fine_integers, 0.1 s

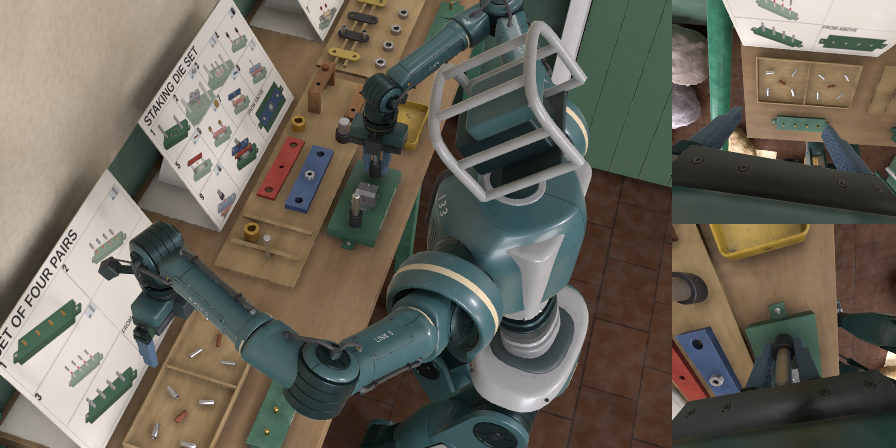R 367 -225 55, 0 0 -100, -99 -16 0, 27. L 411 436 282, 0 0 -100, 0 -100 0, 110. Base. Camera -191 1102 1608, 28 -57 -77, -89 -46 2
36657,-22534,5494,-23927,20333,37,2710,41139,43647,28214,-31414,-13,-5,11000,0,0,0

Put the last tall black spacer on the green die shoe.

36660,-22533,4946,-23946,20341,45,0,41132,43644,28221,-31412,-20,-8,11000,-5,-17,0
